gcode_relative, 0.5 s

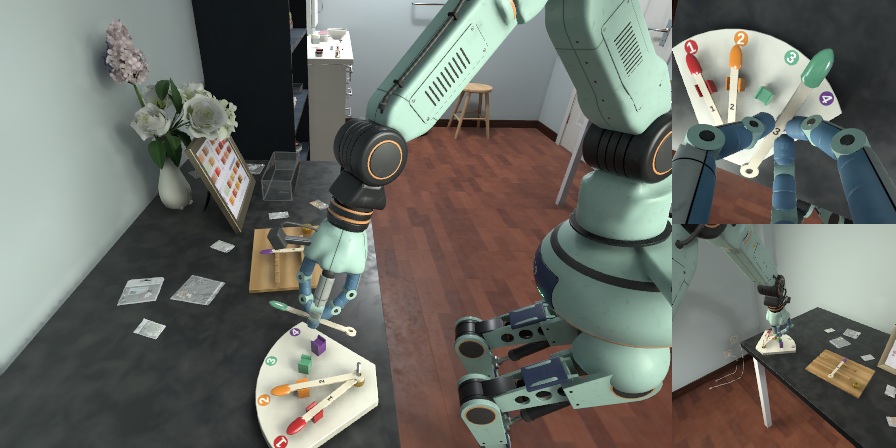R 459 352 837, 23 24 -94, 4 -97 -23, 9, tips 0 -17 148, 9 5 147, -8 5 146. Base. Camera 348 760 1256, 17 -83 -53, -98 -21 1

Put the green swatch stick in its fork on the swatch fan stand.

G91 G1 X-13.2 Y26.0 Z-19.2 A-12.6 B11.6 C-5.0 S0.0
